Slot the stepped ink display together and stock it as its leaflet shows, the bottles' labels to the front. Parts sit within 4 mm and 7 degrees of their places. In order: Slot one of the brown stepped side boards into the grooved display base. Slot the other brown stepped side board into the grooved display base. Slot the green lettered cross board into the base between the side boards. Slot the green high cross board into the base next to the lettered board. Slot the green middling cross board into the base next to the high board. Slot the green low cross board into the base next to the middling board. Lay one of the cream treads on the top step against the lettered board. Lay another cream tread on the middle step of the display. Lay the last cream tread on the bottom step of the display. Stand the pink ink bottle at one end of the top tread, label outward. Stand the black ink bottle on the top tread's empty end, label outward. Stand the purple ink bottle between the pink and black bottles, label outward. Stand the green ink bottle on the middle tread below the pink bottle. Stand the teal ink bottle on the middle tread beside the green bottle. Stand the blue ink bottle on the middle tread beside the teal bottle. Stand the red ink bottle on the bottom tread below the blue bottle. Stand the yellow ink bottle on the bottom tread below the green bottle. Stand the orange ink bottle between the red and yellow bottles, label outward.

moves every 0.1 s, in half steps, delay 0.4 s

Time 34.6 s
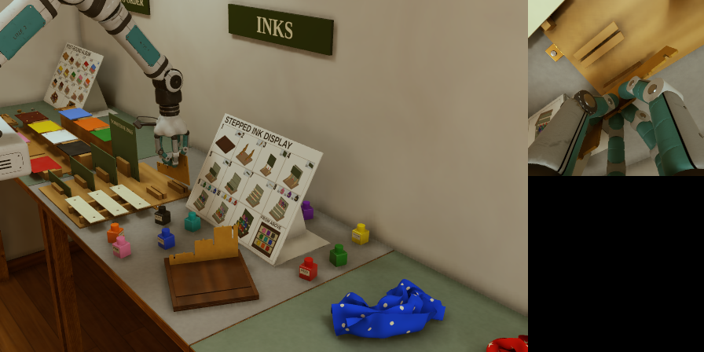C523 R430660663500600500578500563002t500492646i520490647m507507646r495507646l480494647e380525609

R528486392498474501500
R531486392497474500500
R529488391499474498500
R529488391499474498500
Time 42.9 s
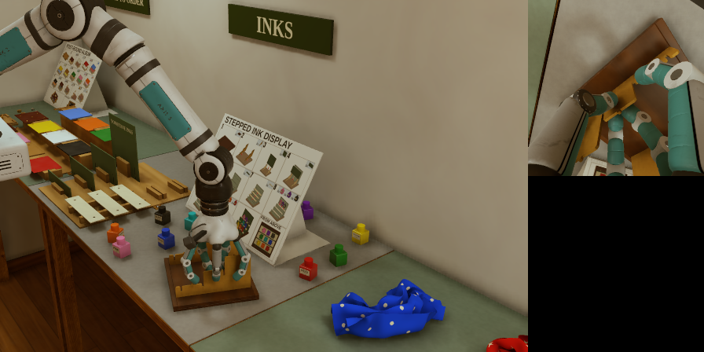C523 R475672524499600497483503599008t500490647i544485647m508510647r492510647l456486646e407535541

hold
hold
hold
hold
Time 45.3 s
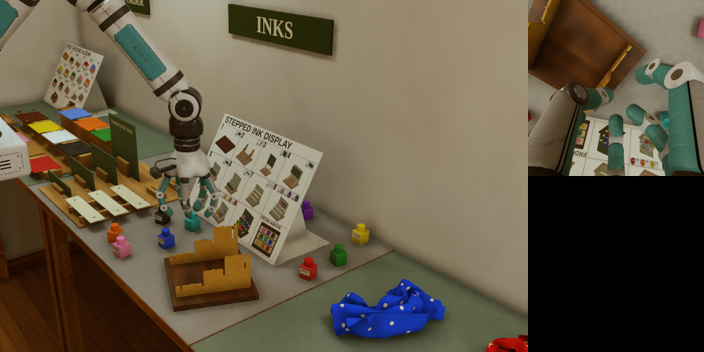C523 R456650561500600496506504600023t500482647i544485647m512517647r488517647l456486646e388511561

R449482596501516502500
R451482595503518500500
R451482595503518500500
R451482595503516500500
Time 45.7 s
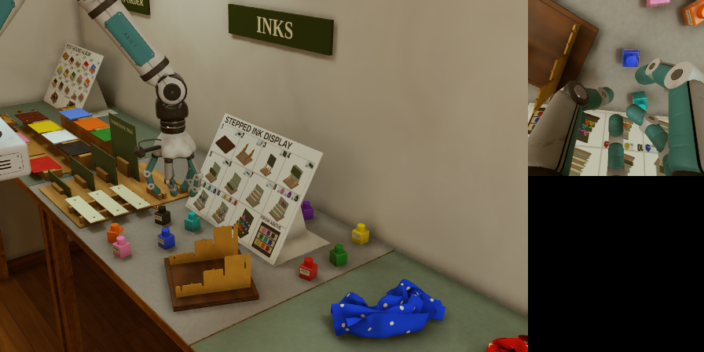C523 R445646582500600497518503598023t500482647i544485647m512517647r488517647l456486646e380506569

R452482596503516500500
R449482596503516500500
R451482595501516502500
R451480595501518502500
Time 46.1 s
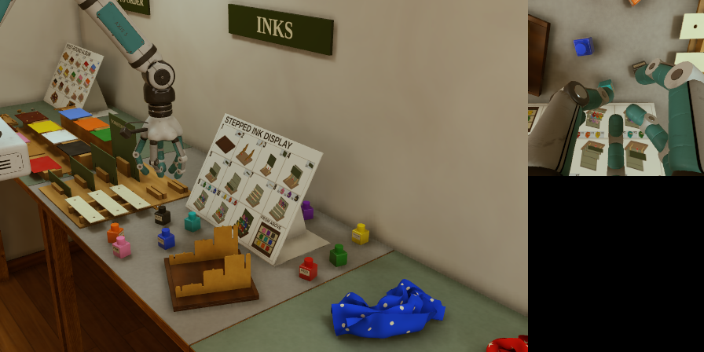C523 R434642603500600498531502595023t500482647i544485647m512517647r488517647l456486646e373503577

R452482596502518499500
R451482595502516499500
R452482593503516500500
R452482593503516500500
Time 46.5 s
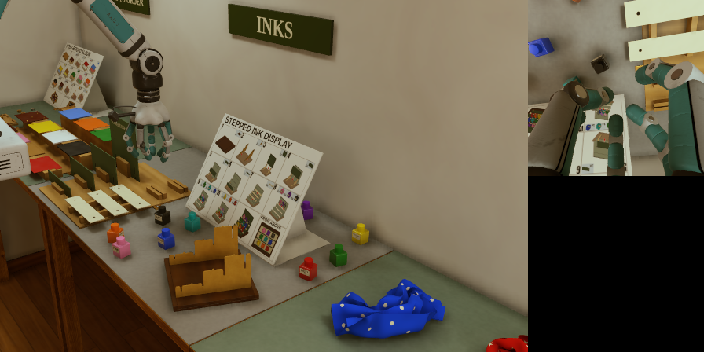C523 R423639625500600498542502591023t500482647i544485647m512517647r488517647l456486646e366502584

R452482593503516500500
R451482595501518502500
R451482595501518502500
R451480595503516500500
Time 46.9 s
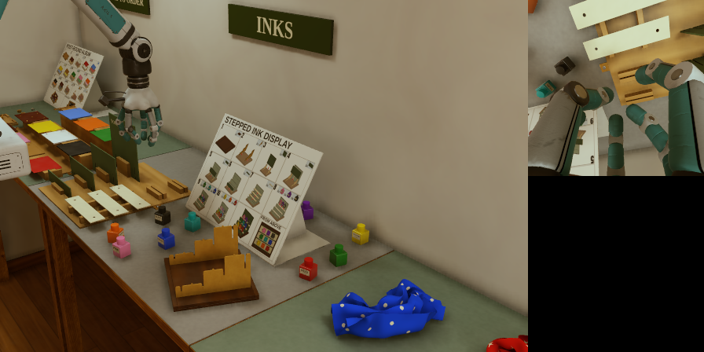C523 R412635646500600498554501584023t500482647i544485647m512517647r488517647l456486646e362503591

R452480593503516500500
R453482590503516500500
R454484586503516500500
R460486577501514502500
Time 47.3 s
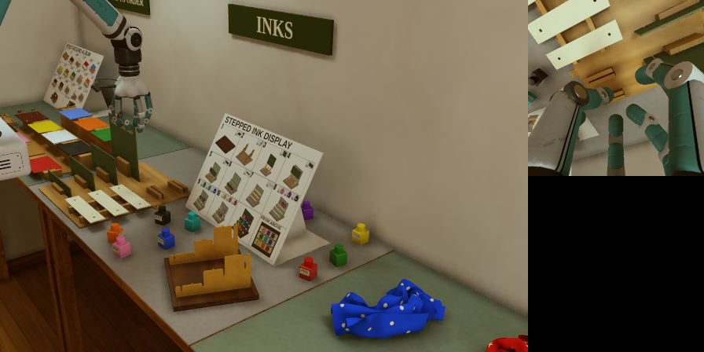C523 R402631668500600499565501576023t500482647i544485647m512517647r488517647l456486646e359506600

R465492565500512500500
R473500553502510499500
R481512534503506500500
R490520516
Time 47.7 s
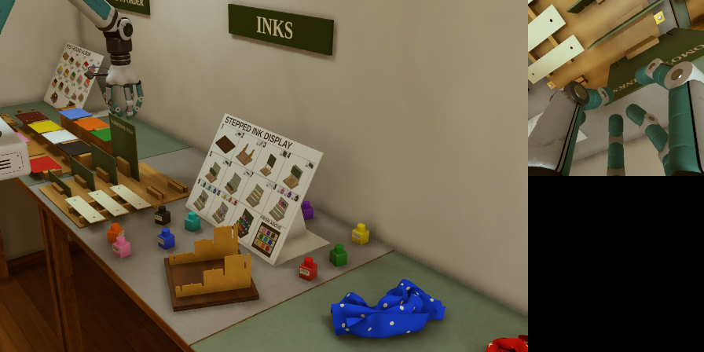C523 R391628688500600500573500568023t500482647i544485647m512517647r488517647l456486646e355511609

R495514504
R499504498
hold
hold
